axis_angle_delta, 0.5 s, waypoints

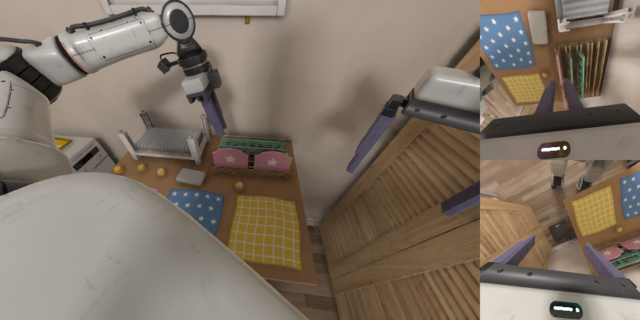R 431 -61 253, 0 0 -100, 0 100 0, 128. L 426 355 192, 14 -22 -97, 85 53 0, 25. Base. Head 38 45. Camera 134 50 477, 55 43 -71, 62 -79 0

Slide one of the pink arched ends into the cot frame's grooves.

right position: 0.0 0.0 0.0
left position: 0.6 -0.8 -2.0; rotation: 0.30 0.71 -0.64 0.1
base: 0.0 0.0 0.0
